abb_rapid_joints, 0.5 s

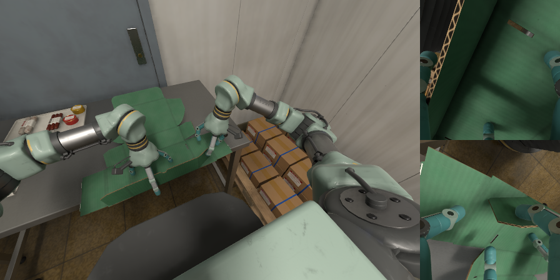R joints 57 46 -50 115 -139 118 107, 457 -195 58, 6 29 -95, -5 96 29, 74, tips 0 -45 147, 40 22 147, -38 23 147. L joints 83 19 -92 99 -125 107 106, 441 38 20, -12 0 -99, 50 86 -6, 142, tips 0 83 146, 70 -41 147, -70 -43 146. Torso joints 294. Base. Camera 95 -35 527, 60 -28 -75, -42 -91 0
T_ROB_R: MoveAbsJ [56.8,46.5,-49.6,114.5,-138.6,118.0,106.6], vmax, fine, tool0;
T_ROB_R: g_MoveTo 74.3;
T_ROB_R: Set_thumb [0.0,-44.9,146.9];
T_ROB_R: Set_index [40.1,22.5,146.7];
T_ROB_R: Set_middle [-38.4,22.6,146.7];
T_ROB_L: MoveAbsJ [82.7,19.2,-91.5,99.4,-124.8,107.3,105.9], vmax, fine, tool0;
T_ROB_L: g_MoveTo 142.1;
T_ROB_L: Set_thumb [0.0,82.6,146.2];
T_ROB_L: Set_index [70.3,-40.8,147.2];
T_ROB_L: Set_middle [-69.9,-43.3,146.3];
Set_torso [293.8];
Set_base [0.0,0.0,0.0];

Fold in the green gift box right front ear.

T_ROB_R: MoveAbsJ [64.9,33.4,-58.4,105.3,-143.1,123.5,109.6], vmax, fine, tool0;
T_ROB_R: g_MoveTo 73.3;
T_ROB_R: Set_thumb [0.0,-45.5,147.2];
T_ROB_R: Set_index [38.4,22.6,146.6];
T_ROB_R: Set_middle [-38.6,22.8,146.7];
T_ROB_L: MoveAbsJ [81.9,19.1,-92.0,99.0,-124.5,106.8,104.8], vmax, fine, tool0;
T_ROB_L: g_MoveTo 132.4;
T_ROB_L: Set_thumb [0.0,78.1,147.9];
T_ROB_L: Set_index [68.0,-39.5,147.9];
T_ROB_L: Set_middle [-59.2,-39.1,150.5];
Set_base [-0.1,0.0,0.0];
